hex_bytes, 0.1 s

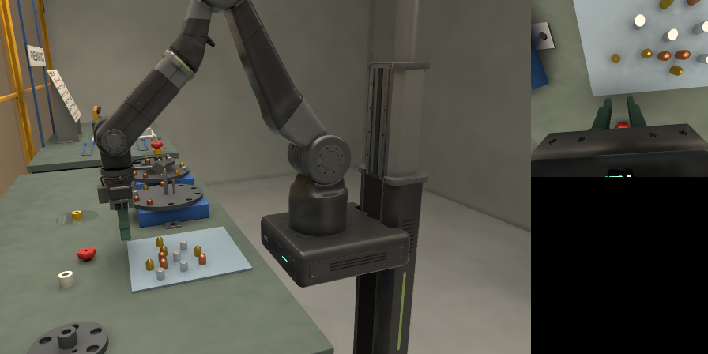R -323 363 848, 0 100 0, 34 0 -94, 26. Base. Camera 417, -1 27 96, 100 2 0

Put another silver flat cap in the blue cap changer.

82B8277BD800800800C2C800800800
